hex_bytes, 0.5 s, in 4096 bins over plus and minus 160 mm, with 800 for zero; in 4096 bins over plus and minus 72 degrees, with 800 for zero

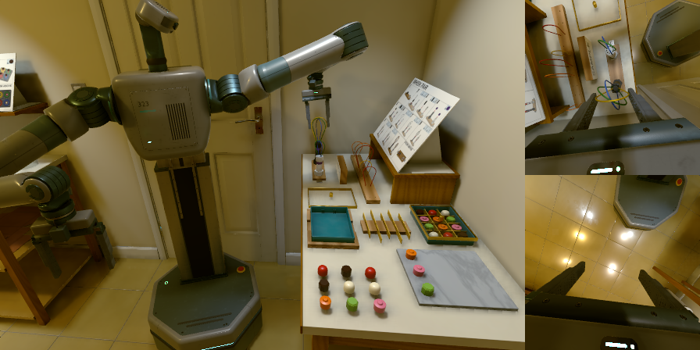R -516 557 602, 0 100 0, 98 0 18, 128. L 240 429 1340, 8 99 -14, -98 10 14, 73. Base. Camera 635, -3 45 89, 100 6 0

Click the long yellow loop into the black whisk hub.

8008008008008008000007FD7FC8008097FF8004F9800800800
